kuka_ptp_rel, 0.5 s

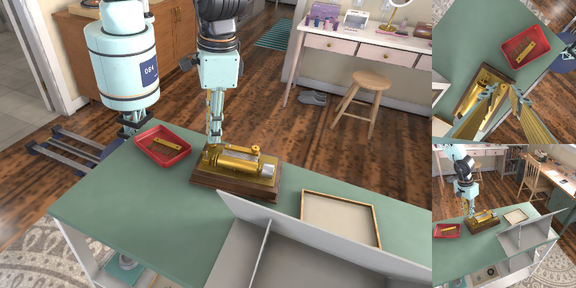R joints 34 39 109 0 32 -66, 637 -407 106, 0 0 -100, -53 85 0, 32. Torso joints 165. Base. Camera 872 -965 576, -29 71 -65, 91 41 4

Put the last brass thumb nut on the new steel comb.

PTP_REL {A1 0.05, A2 0.30, A3 0.02, A4 0.32, A5 -0.32, A6 -5.24}
